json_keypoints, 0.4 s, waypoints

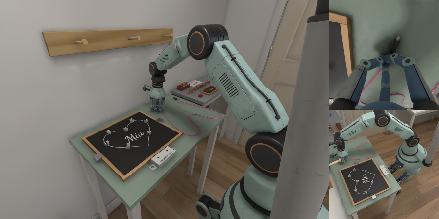R 554 -145 797, 2 -1 -100, -29 -96 0, 0, tips 0 -3 146, 7 4 142, -3 7 148. Base. Camera -10 448 1271, 56 -66 -50, -75 -66 3
{"arm": {"points": [551.3, -143.7, 916.7, 556.8, -135.0, 796.8, 551.0, -154.1, 796.8], "thumb": [0.0, -2.6, 146.3], "index": [7.4, 3.7, 142.2], "middle": [-2.7, 6.5, 147.7]}, "base": [0.0, 0.0, 0.000]}

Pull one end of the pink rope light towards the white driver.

{"arm": {"points": [551.5, -143.7, 944.1, 561.6, -120.0, 824.1, 546.6, -169.2, 824.2], "thumb": [0.0, 22.4, 128.0], "index": [-14.6, -8.3, 124.9], "middle": [27.9, -16.1, 117.3]}, "base": [-0.1, -0.1, 0.000]}
